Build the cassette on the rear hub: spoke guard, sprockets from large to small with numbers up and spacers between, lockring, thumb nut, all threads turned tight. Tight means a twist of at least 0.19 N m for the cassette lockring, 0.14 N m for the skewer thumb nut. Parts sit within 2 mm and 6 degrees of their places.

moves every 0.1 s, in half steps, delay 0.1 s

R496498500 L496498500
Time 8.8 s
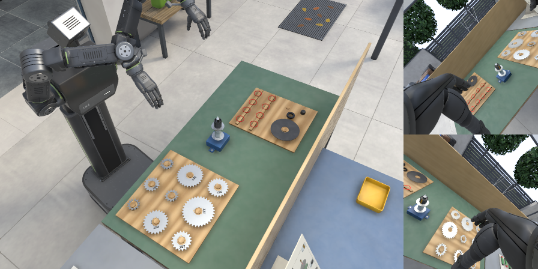C551 R440721480500600500573500432080t513490603i518589604m503590605r489590602l476588586e350672472 L482711569500600500427500568081t513510603i518411604m503410605r489410602l476412586e411692630

R496494500 L496494500
R496482500e503484501 L496482500e502484499
R497464499e503466501 L497464499e502466499
R497446499e503450501 L497446499e502450499
R496432500e501444502 L496430500e503440496
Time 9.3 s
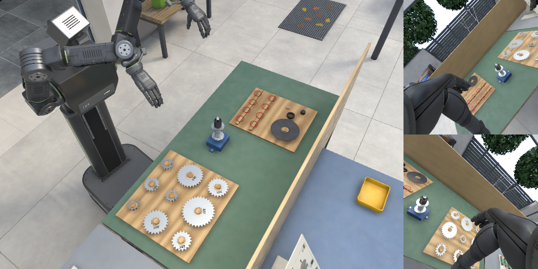C551 R440718480500600500573500432080t513490603i518589604m503590605r489590602l476588586e350668472 L482708569500600500427500568081t513510603i518411604m503410605r489410602l476412586e411688630

R496434500e501444502 L496432500e503440496
R496438500e503444501 L496438500e502444499
R497440499e503444501 L497440499e502444499
R497442499e503444501 L497442499e503444501
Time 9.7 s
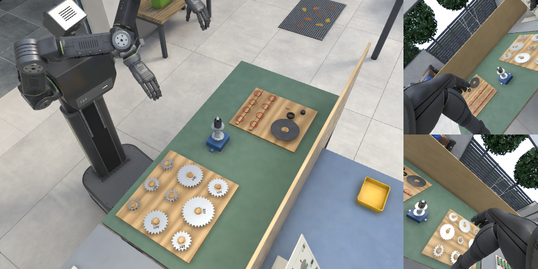C551 R440708480500600500573500432080t513490603i518589604m503590605r489590602l476588586e350659472 L482698569500600500427500568081t513510603i518411604m503410605r489410602l476412586e412678629

R497442499e503444501 L497442499e502444499
R496448500e503444501 L496446500e501446502
R496458500e503446501 L496456500e500450504
hold
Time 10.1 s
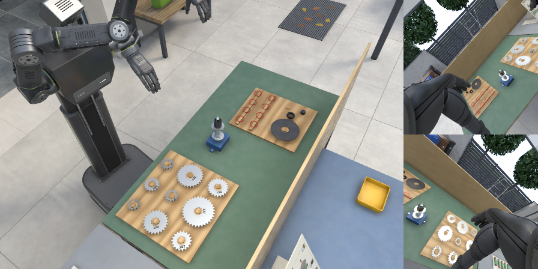C551 R440699480500600500573500432080t513490603i518589604m503590605r489590602l476588586e350650472 L482689569500600500427500568081t513510603i518411604m503410605r489410602l476412586e412670629

hold
hold
hold
hold
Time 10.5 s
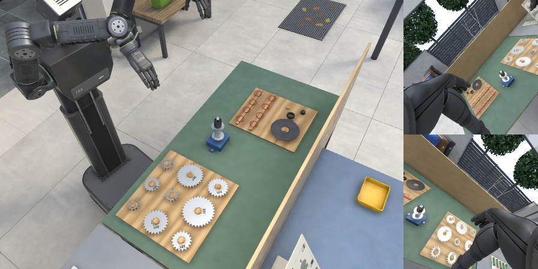C551 R440697480500600500573500432080t513490603i518589604m503590605r489590602l476588586e350648472 L482687569500600500427500568081t513510603i518411604m503410605r489410602l476412586e412668630

hold
B501501500
B505506500
B513514501
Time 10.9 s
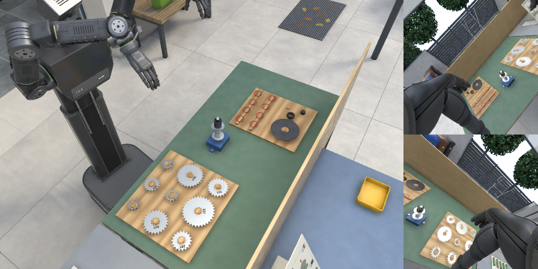C551 R441697480500600500573500432080t513490603i518589604m503590605r489590602l476588586e352648472 L483686569500600500427500568081t513510603i518411604m503410605r489410602l476412586e413668630

B522523501
B530531501
B536538502
B540543502
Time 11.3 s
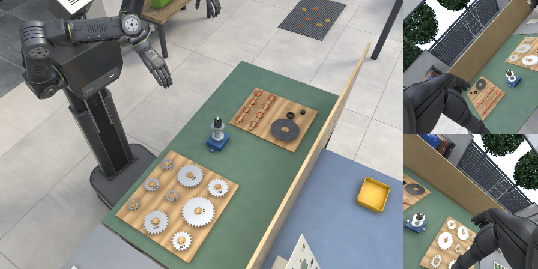C551 R462697481500600500573500432080t513490603i518589604m503590605r489590602l476588586e369648473 L504687571500600500427500568081t513510603i518411604m503410605r489410602l476412586e430668631

B542546502
B543547502
B542545502
B538541502
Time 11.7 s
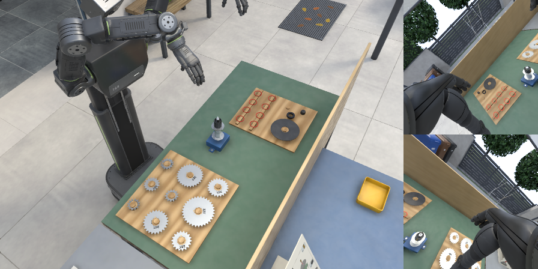C551 R487697484500600500574500433080t513490603i518589604m503590605r489590602l476588586e397648475 L528687574500600500426500568081t513510603i518411604m503410605r489410602l476412586e456668634

B533536501
B527529501
B519520501
B510510501
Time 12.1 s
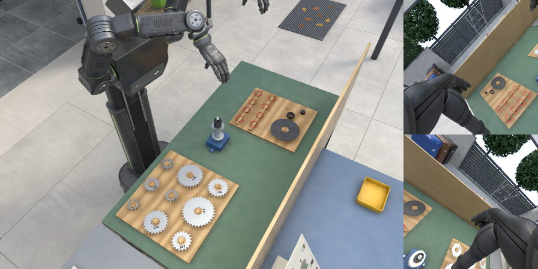C551 R506697486499600500574500433080t513490603i518589604m503590605r489590602l476588586e414648476 L546687576499600500426500567081t513510603i518411604m503410605r489410602l476412586e473668636

hold
hold
hold
hold
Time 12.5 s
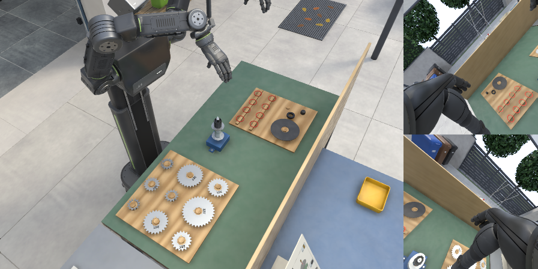C551 R504696486500600500574500433080t513490603i518589604m503590605r489590602l476588586e415648476 L545686576500600500426500567081t513510603i518411604m503410605r489410602l476412586e474668636

hold
hold
hold
hold
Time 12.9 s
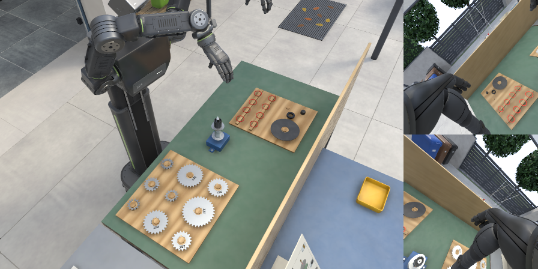C551 R506697486499600500574500433080t513490603i518589604m503590605r489590602l476588586e416648477 L547687576499600500426500567081t513510603i518411604m503410605r489410602l476412586e474668635

hold
hold
hold
hold
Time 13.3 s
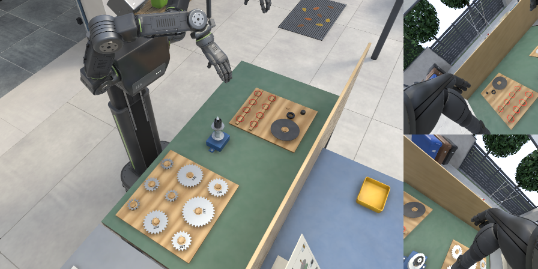C551 R505697486500600500574500433080t513490603i518589604m503590605r489590602l476588586e416648477 L546687576500600500426500567081t513510603i518411604m503410605r489410602l476412586e474668635

R492510493500498500500
R485524485500494500500e494508472
R478546471500490500500e491516448
R474566460500486500500e489528424
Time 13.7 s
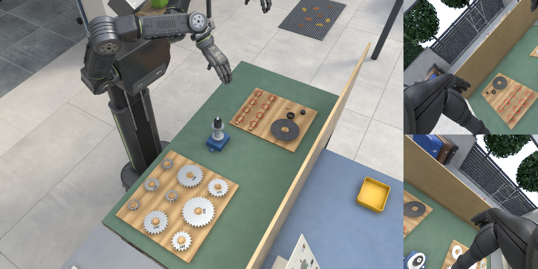C551 R504701483500600500576500435080t513490603i518589604m503590605r489590602l476588586e414649473 L546687576500600500426500567081t513510603i518411604m503410605r489410602l476412586e474668635

R468584449500482500500e484538411
R464598442500480500500
R460606438500478500500
R459610436500478500500
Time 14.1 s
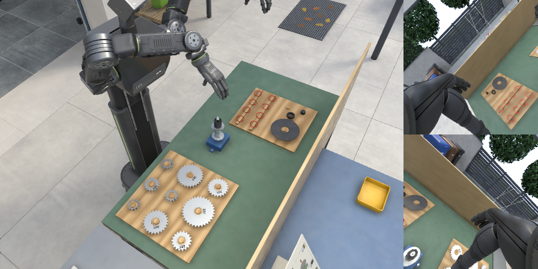C551 R500714475500600500582500443080t513490603i518589604m503590605r489590602l476588586e411655459 L546687576500600500426500567081t513510603i518411604m503410605r489410602l476412586e474668635

R457612437500478500500
R459614436500478500500e476546434
R459614436502476499500
R458614434503476501500e472572422
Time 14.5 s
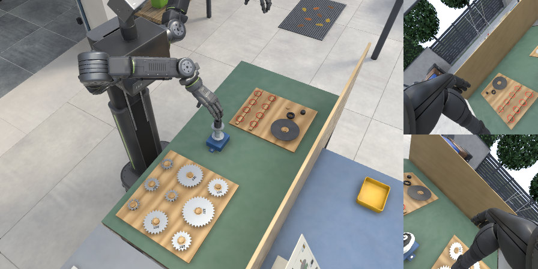C551 R494732465500600500588500453080t513490603i518589604m503590605r489590602l476588586e407662448 L546687576500600500426500567081t513510603i518411604m503410605r489410602l476412586e474668636

R456614435501476502500e466594411
R456612435500478500500e465606412
R461604439500480500500e462610421
R465594446500482500500e462596437
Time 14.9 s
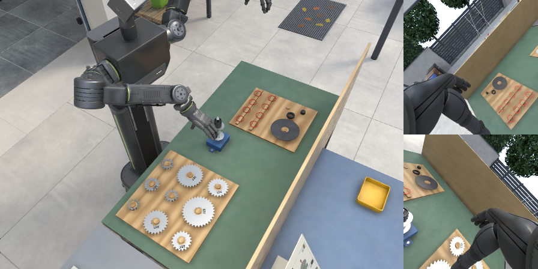C551 R488750455500600500594500465080t513490603i518589604m503590605r489590602l476588586e402677435 L546687576500600500426500567081t513510603i518411604m503410605r489410602l476412586e474668636

R472574456500486500500e469578455
R479556468499488498500e475558470
R485534481e483538482
Re491520491
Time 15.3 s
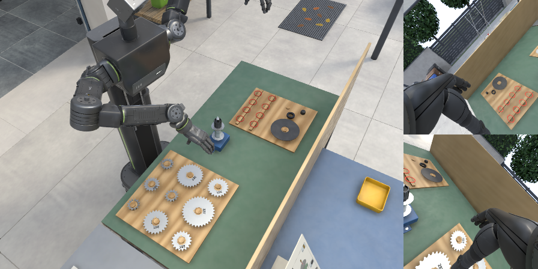C551 R484761448500600500596500472080t513490603i518589604m503590605r489590602l476588586e397688429 L546687576500600500426500567081t513510603i518411604m503410605r489410602l476412586e474668636

hold
hold
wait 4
R496496500
hold
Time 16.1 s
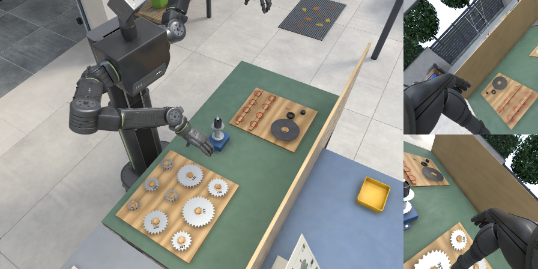C551 R484761448500600500596500472080t513490603i518589604m503590605r489590602l476588586e396688428 L546687576500600500426500567081t513510603i518411604m503410605r489410602l476412586e474668635

hold
hold
hold
Lt500490501m500511501r500507501l500508504
Lt499483502i501505501m500514501r499514503l498511505
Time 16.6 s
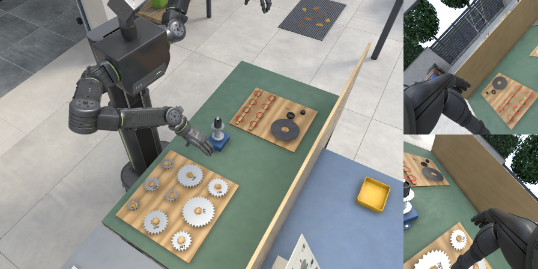C551 R484761448500600500596500472080t513490603i518589604m503590605r489590602l476588586e396688428 L546687576500600500426500567081t513508604i518411604m503413606r490412602l476414587e474668635

Lt499469502m500514500r498514502l497512505
Lt500469499i500506501m500510499r497514501l498512504
Lt503467493i499508501m500506499r499514500l498513503
Lt505469489i499508501r500514499l499513502
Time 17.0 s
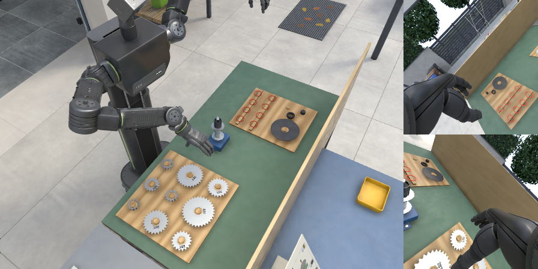C551 R484761448500600500596500472080t513490603i518589604m503590605r489590602l476588586e396688428 L546687576500600500426500567034t513471604i518419606m503429605r487431605l473431593e474668635

Lt505473487i500507501r501513498l501512501
Lt504479488i500505500r502513497l503512500
Lr502513496l504511499
Li500503499r502512495l504511498
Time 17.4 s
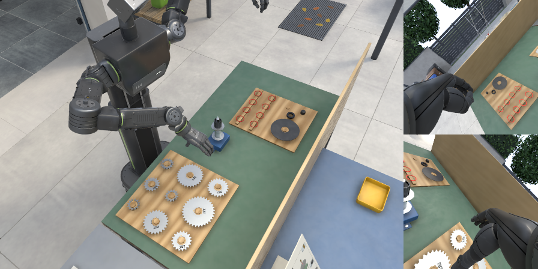C551 R484761448500600500596500472080t513490603i518589604m503590605r489590602l476588586e396688428 L546687576500600500426500567001t518442590i518427606m503430605r489448601l475447594e474668635

Li500503499r501512495l504511497
Li500503499r501511494l504510497
Lr502511493l504510496
Lr502510493l504509495
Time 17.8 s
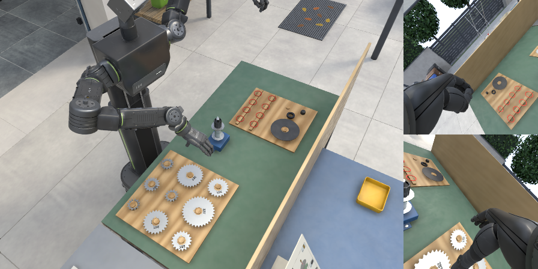C551 R484761448500600500596500472080t513490603i518589604m503590605r489590602l476588586e396688428 L546687576500600500426500567000t519440588i518431605m503430605r490463594l480460590e474668635

Lr502509492l504509494
Lr503508491l504507495
L494498501r501508491l503505495
L494496501r500507491l502503496
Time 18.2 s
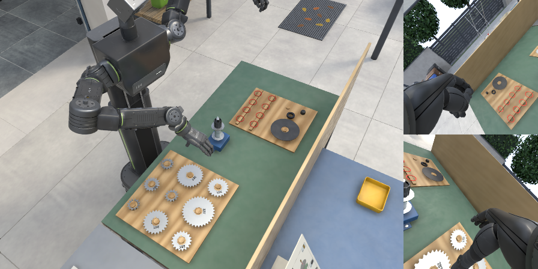C551 R484761448500600500596500472080t513490603i518589604m503590605r489590602l476588586e396688428 L546687576500600500426500567000t518440588i518431605m503430605r493475582l484472582e474668635

Lr500504493l502502497
Lr500502494l502501497
L496498500r500501495l502501497
Lr500501495l502501497
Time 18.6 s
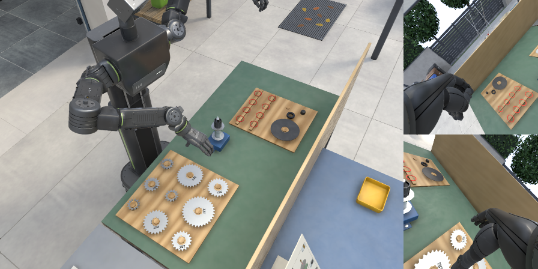C551 R484761448500600500596500472080t513490603i518589604m503590605r489590602l476588586e396688428 L546687576500600500426500567000t518440588i518431605m503430605r493478575l484474577e474668636

Lr500500496l502501497
Lr500500496l502501497
Lr500500496l502499498
Lr500499496l502500497
Lr500499496l502500497
Lr500499496l502501496
Lr499499496l502500496
Lr499499496l502500496
